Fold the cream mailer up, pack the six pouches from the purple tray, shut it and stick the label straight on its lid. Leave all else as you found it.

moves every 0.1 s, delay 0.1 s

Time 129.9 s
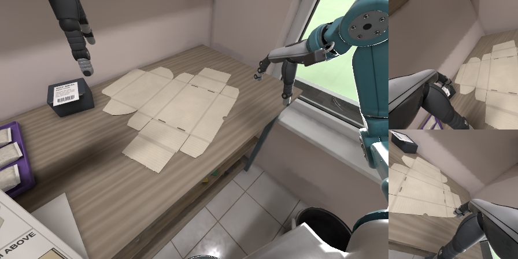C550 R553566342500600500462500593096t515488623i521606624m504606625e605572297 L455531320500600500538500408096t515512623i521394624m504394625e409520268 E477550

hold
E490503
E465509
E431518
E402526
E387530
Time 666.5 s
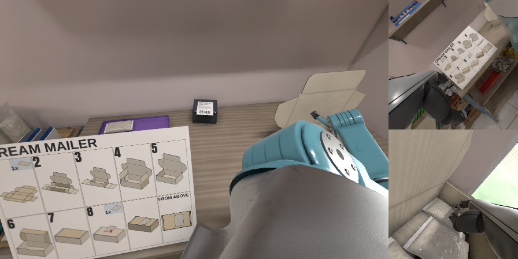C541 R636619361501598518598495520000t533578594i530611620m505540564e595583275 L409566209501599514499514401049t515485624i521421625m504421626e422563123 E438540

R493507498i499496502
R494507499
R496506499i498490504
hold
hold
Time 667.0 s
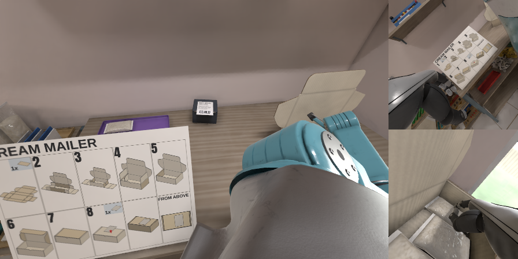C541 R634620360502598519598494520000t533578594i530618618m505540564e594584274 L409566209501599514499514401049t515485624i521421625m504421626e422563123 E438540

Ri497488505
Ri497487505
R500501500i497486505
R501496501i497485505
R504495501i497486505
R507497502i498488504
R507501501
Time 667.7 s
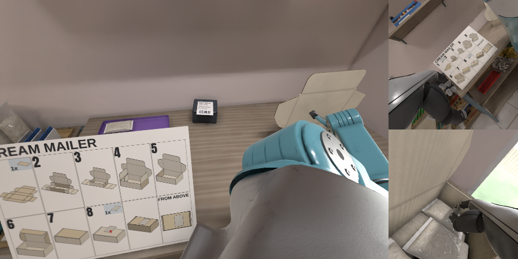C541 R635618360501598518598495520000t533578594i528607622m505540564e594583275 L409566209501599514499514401049t515485624i521421625m504421626e422563123 E438540

R505505501i499495502
R503510500
R500513500
R499512499i499496501
Ri499497501
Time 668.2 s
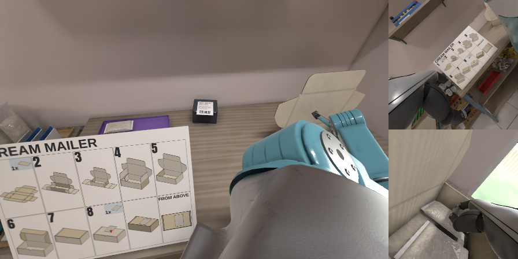C541 R637619361502598519598494520000t533578594i528605623m505540564e595583276 L409566209501599514499514401049t515485624i521421625m504421626e422563123 E438540

Ri499497501
Ri499498501
hold
hold
Ri499497501
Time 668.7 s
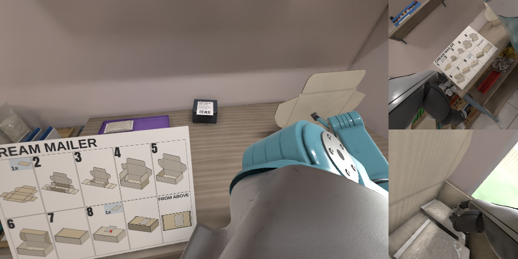C541 R637621361502598519598495520000t533578594i528609622m505540564e594583275 L409566209501599514499514401049t515485624i521421625m504421626e422563123 E438540

hold
R499500500i500499500
R497500500
R495501500i501500500
R493501499i501501500
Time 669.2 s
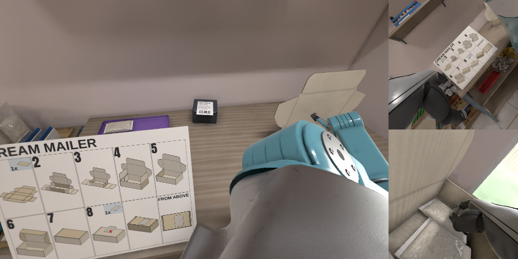C541 R636621360500598518598496520000t533578594i528607622m505540564e594583276 L409566209501599514499514401049t515485624i521421625m504421626e422563123 E438540

R493501498t499500501
R493502498i500500499
R494502499i500500499
R496501500t500499501i500499500
R498501500i500498501
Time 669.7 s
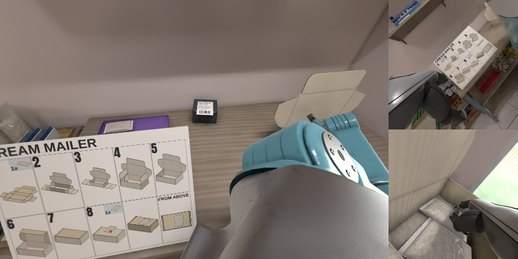C541 R633622360500598518598496520000t532579594i529611621m505540564e593585275 L409566209501599514499514401049t515485624i521421625m504421626e422563123 E438540

hold
hold
R500492500t500499501
R499483500i500497501
R496477499
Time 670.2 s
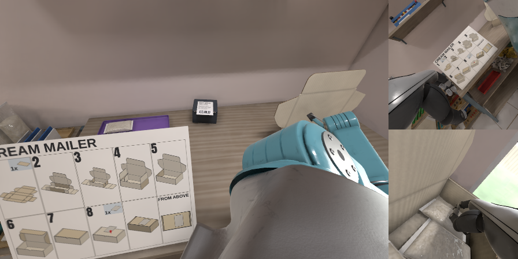C541 R632620360500598518598496520000t532578595i529610621m505540564e593584274 L409566209501599514499514401049t515485624i521421625m504421626e422563123 E438540

R493475497i500501500
R490475496t500500499
R488477496e506490499
R492485497
R497494499
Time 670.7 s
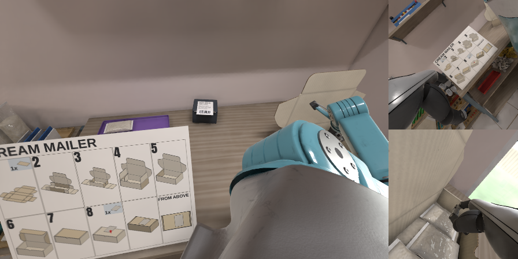C541 R628607358500598518598496520000t532578594i529610621m505540564e596580274 L409566209501599514499514401049t515485624i521421625m504421626e422562123 E438540

hold
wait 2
Rt500499502i499500500m500500501
Rt499485516i497499501m500498512
Rt494459529i495497502m500510540
Rt489431529i494496503m499541557
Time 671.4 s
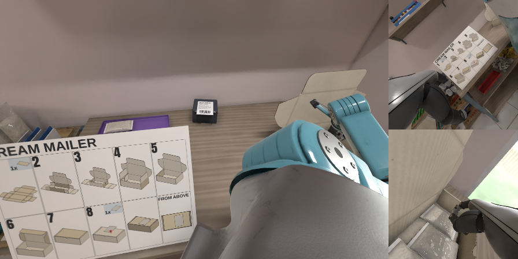C541 R628606358500598518598496520000t532575598i528610622m505539567e596579273 L409566209501599514499514401049t515485624i521421625m504421626e422562123 E438540

Rt486427514i495497502m499565546
Rt488448501i497498501m499556521
Rt492473495
Rm500511499
hold
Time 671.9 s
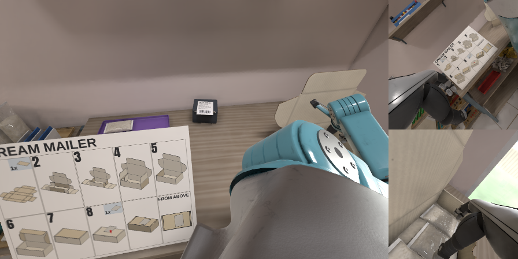C541 R628606358500598518598496520096t516492624i521606624m504602626e596579273 L409566209501599514499514401049t515485624i521421625m504421626e422562123 E438540

R495491501501501501500t500508501i500495501m500495499
R486473503504501502500i500489501m500489499
R477467501506498505500t500508501i500489501m500489500
R472478497506492509500t500505500i500493499m500494500
R470490494506488512500t500504500i500499499m500496500
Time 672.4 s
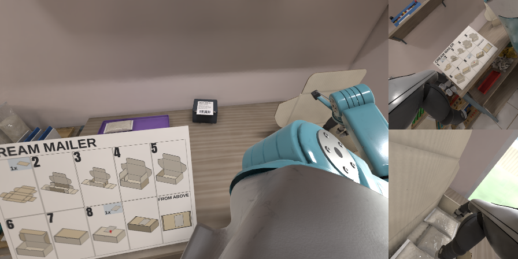C541 R622597359496597523598499520083t515497625i521594626m504596625e597578274 L409566209501599514499514401049t515485624i521421625m504421626e422562123 E438540

R469495493505487513500m500498500
R470496492505486513500t500515501i500492501m500493500
R470497493505486513500t500504500i500497500m500498500
R470497493505487513500t500498500i500501500m500501500
R470497493505487513500
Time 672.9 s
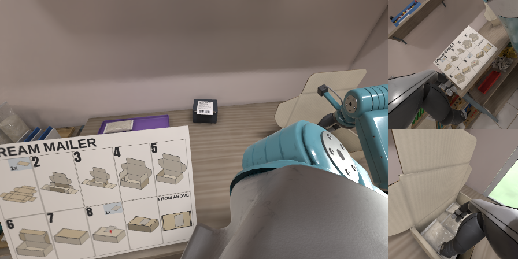C541 R604593355469591528588517544065t516508625i521588626m504589625e593583268 L409566209501599514499514401049t515485624i521421625m504421626e422562123 E438540

R469497494504486513500
R467497495503485513500
R463498496502485513500
R459498497501485512500
R455499500499485510500
